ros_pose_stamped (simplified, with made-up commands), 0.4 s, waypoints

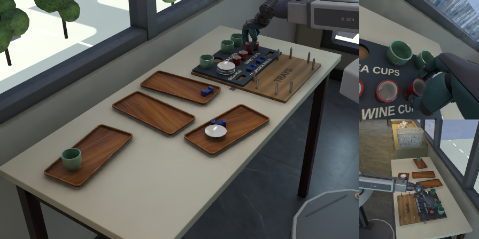R 687 131 885, 0 0 -100, 99 -13 0, 28, tips 14 25 122, 23 67 123, 6 68 123, -8 29 64, -17 31 56. Base. Camera -766 1338 1755, 72 -42 -56, -52 -86 -2
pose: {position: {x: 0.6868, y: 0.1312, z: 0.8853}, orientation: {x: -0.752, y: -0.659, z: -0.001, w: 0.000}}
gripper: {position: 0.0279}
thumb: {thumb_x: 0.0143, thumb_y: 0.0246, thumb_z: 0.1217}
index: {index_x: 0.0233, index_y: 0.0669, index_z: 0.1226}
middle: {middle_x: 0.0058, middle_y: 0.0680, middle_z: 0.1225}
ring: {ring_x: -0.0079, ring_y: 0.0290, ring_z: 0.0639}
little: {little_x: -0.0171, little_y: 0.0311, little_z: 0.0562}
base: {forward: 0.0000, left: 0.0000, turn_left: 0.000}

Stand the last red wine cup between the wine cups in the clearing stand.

pose: {position: {x: 0.6864, y: 0.1320, z: 0.8808}, orientation: {x: -0.753, y: -0.659, z: 0.002, w: -0.004}}
gripper: {position: 0.0131}
thumb: {thumb_x: 0.0150, thumb_y: 0.0366, thumb_z: 0.1187}
index: {index_x: 0.0226, index_y: 0.0611, index_z: 0.1215}
middle: {middle_x: 0.0057, middle_y: 0.0617, middle_z: 0.1204}
ring: {ring_x: -0.0082, ring_y: 0.0293, ring_z: 0.0625}
little: {little_x: -0.0166, little_y: 0.0311, little_z: 0.0569}
base: {forward: 0.0001, left: -0.0002, turn_left: 0.000}
